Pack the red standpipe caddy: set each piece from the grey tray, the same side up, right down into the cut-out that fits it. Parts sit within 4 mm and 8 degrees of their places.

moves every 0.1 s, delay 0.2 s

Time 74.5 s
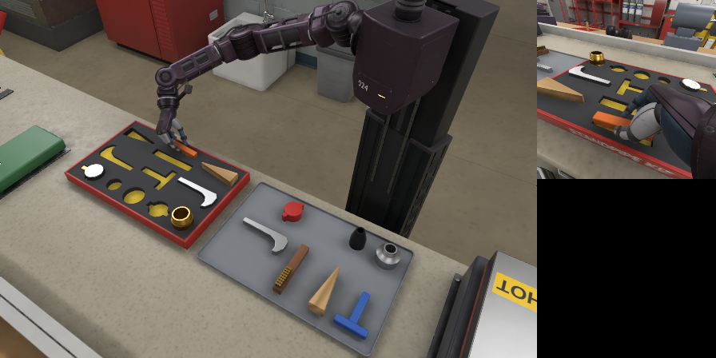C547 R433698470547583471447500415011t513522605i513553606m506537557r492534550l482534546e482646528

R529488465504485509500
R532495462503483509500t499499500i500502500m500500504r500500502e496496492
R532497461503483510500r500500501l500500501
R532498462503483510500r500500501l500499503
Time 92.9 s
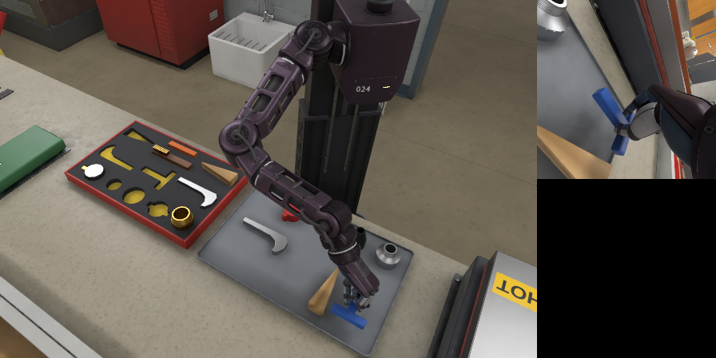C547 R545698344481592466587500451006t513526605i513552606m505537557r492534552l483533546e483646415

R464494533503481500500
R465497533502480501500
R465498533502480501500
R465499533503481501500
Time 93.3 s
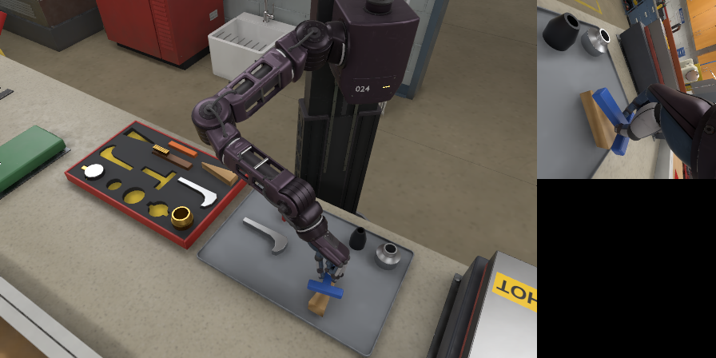C547 R530691358490593465597502476006t513526605i513552606m505537556r492534550l482534545e468638425

R465499532503481501500
R467499530502482501500
R473499526501485501500
R481500518501489501500
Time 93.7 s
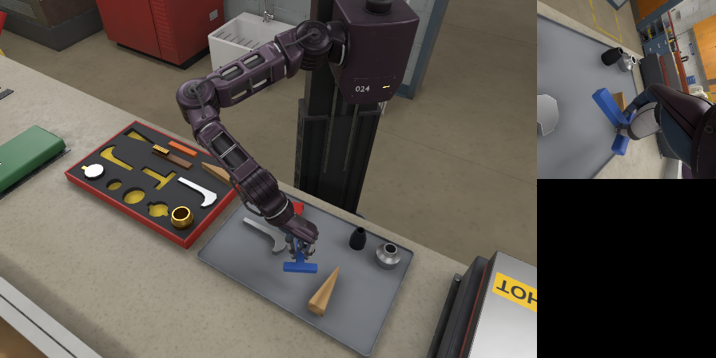C547 R516690371497594466600504503006t513526605i513552606m505537556r492534550l482534545e459634437

R489500511501493501500
hold
hold
R501499501
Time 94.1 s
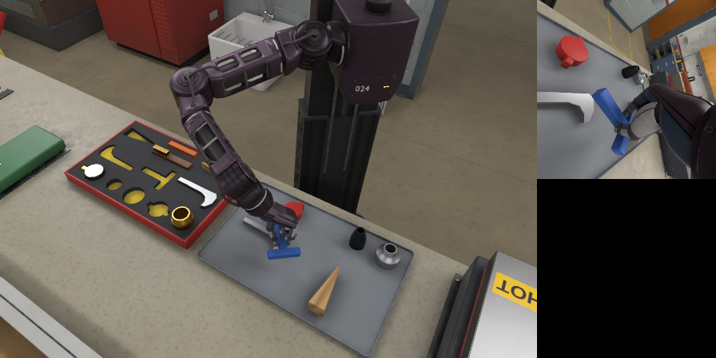C547 R508691379502594467598505519006t513526605i513552606m505537556r492534550l482534545e456631443

hold
hold
B497497502
B491492506
B483486509
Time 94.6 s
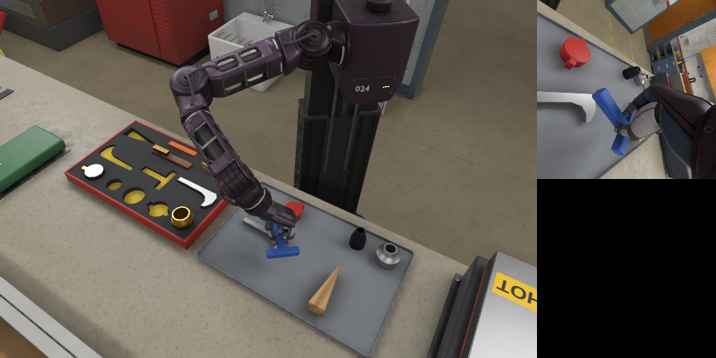C547 R507690379502595468598505520006t513526605i513552606m505537556r492534550l482534545e455631443

R499499503500500500500 B476481513
B470475516
B466471519
B461466522
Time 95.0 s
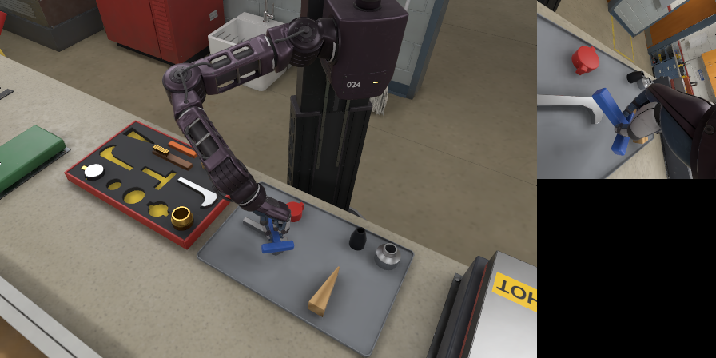C547 R503691385503595468597505523006t513526605i513552606m505537556r492534550l482534545e450631446

R501499500 B456462525
B453459527
B450457528
B449456529
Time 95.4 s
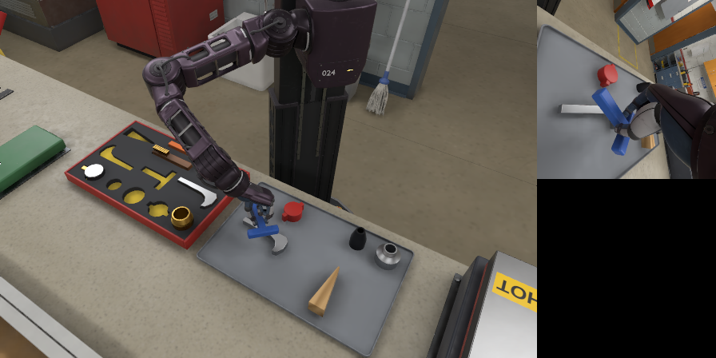C547 R493691396505595468595505530006t513526605i513552606m505537556r492534550l482534545e438631453

B448455530
B447454530
B447454530
B449455529
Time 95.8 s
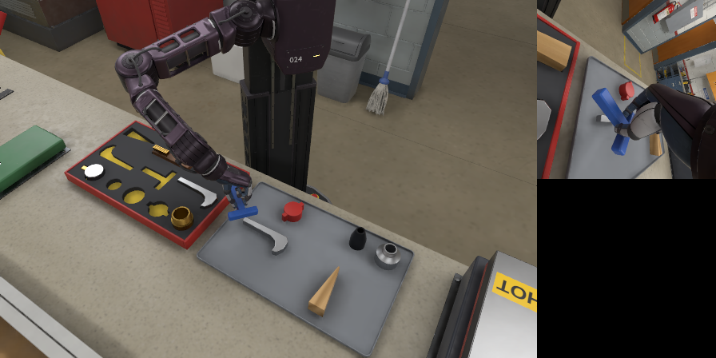C547 R480690409508595469592505538006t513526605i513552606m505537556r492534550l482534545e420631461

B451458527
B453460526
B458464524
B463468521
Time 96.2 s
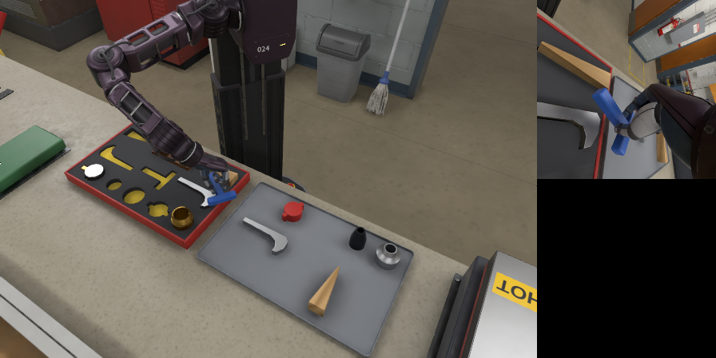C547 R465691421511595470589505546006t513526605i513552606m505537556r492534550l482534545e401631468

B469474517
B474478514
B480483511
B487489508
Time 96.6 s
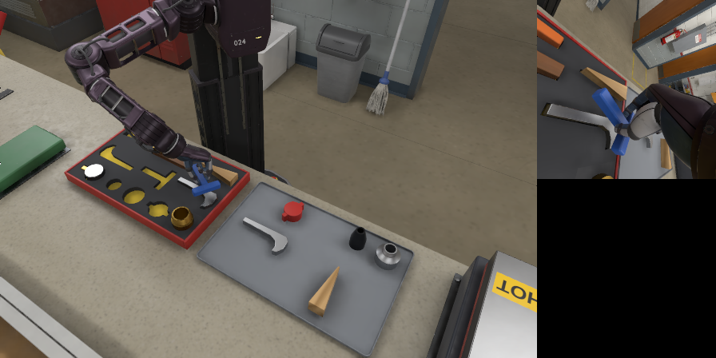C547 R454690429512595470586505551006t513526605i513552606m505537556r492534550l482534545e387631471

Rt500508498i502490497r500501499 B494495504
hold
hold
hold
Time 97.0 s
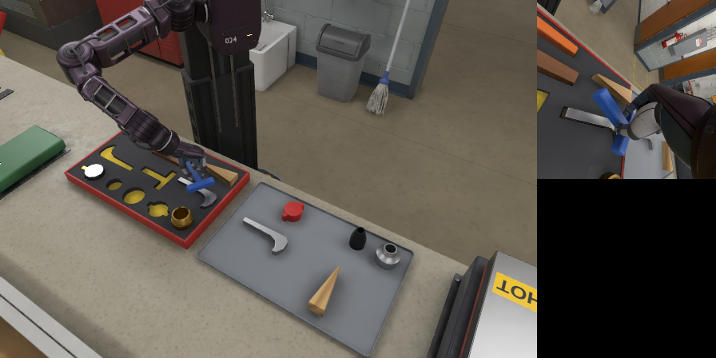C547 R451690431513595470585505553006t513526605i513552606m505537556r492535550l482534545e381631472

hold
R490499505500496500500
R481499509500492501500
R467499514500487502500
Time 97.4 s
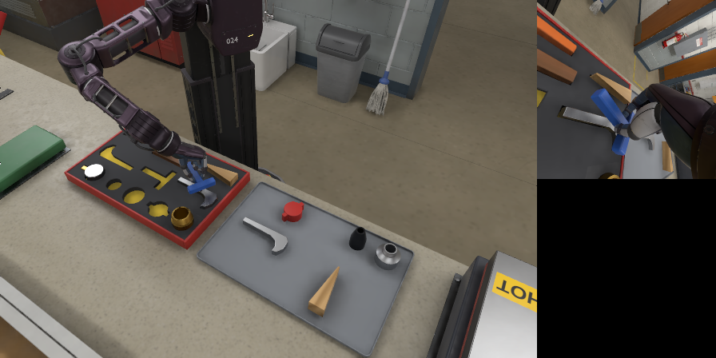C547 R451691431513595471584505554006t513526605i513552606m505537556r492535550l482534545e381631472

R457499519501482502500
R451499521501480502500
R452501521501479503500
R457506519500482503500
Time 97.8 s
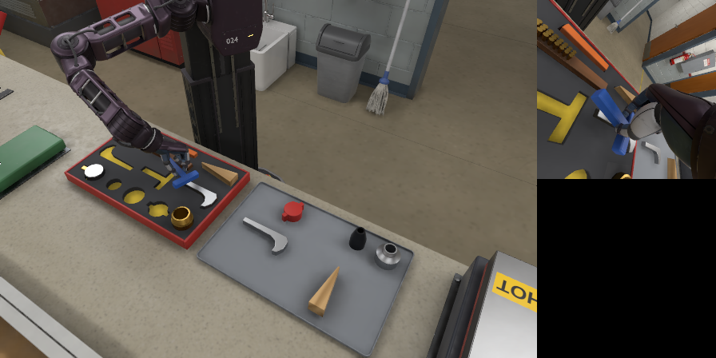C547 R437690436517595474572506569006t513526605i513552606m505537556r492535550l482534545e376627477

R465511515500485502500
R479513509501491501500
R493511504501496501500
R500506501
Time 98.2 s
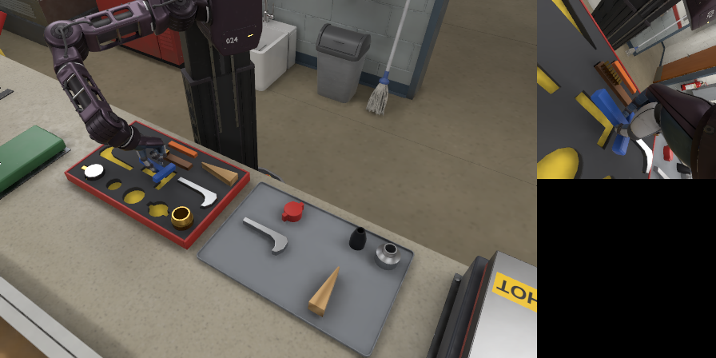C547 R421694443520596478553508584006t513526605i513552606m505537556r492535550l482534545e372623483

hold
hold
R501499501
hold
hold
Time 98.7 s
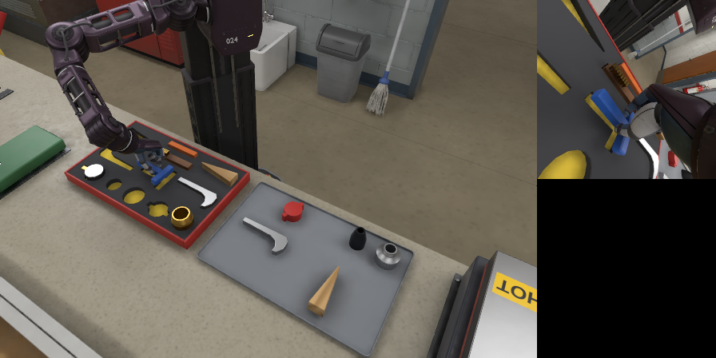C547 R420696444520596479552508585006t513526605i513552606m505537556r492535550l482534545e372624483

hold
Rt502509498i501491497
R502499500
hold
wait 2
